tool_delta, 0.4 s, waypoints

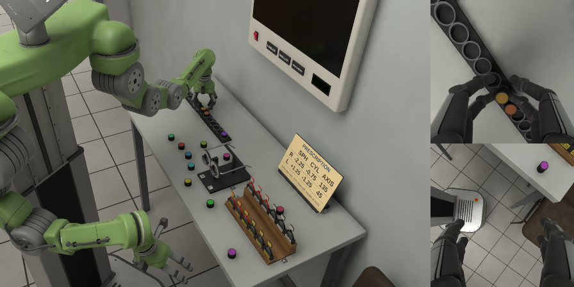R -117 994 651, 19 95 25, 92 -9 -39, 126, tips 18 -74 147, 18 74 147, -18 74 147, -18 -74 147. L -21 1067 1539, 1 100 7, 99 0 -11, 25, tips 18 20 147, 18 -20 146, -18 -19 146, -18 19 146. Base. Camera 1100, 2 64 77, 100 -3 0

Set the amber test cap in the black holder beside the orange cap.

R500500500 L500501503500500501512t500506500i500494500m500501498r500501498 B500500500
